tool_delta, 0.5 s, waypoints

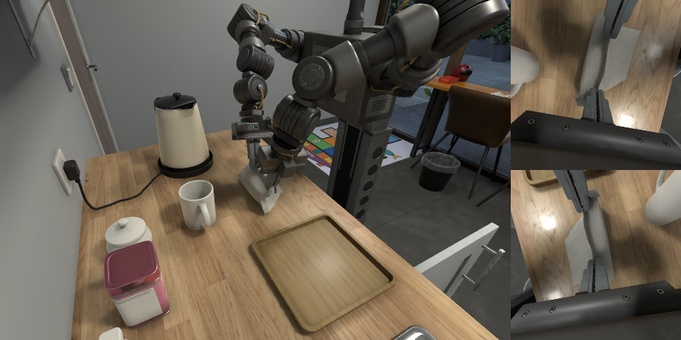R -6 397 645, 5 91 -42, -92 -12 -37, 2. L 37 396 542, -21 95 21, 92 12 38, 2. Camera 463, 0 54 84, 100 1 0

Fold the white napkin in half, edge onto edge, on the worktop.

R494457513512499509540 L495539515486500500540
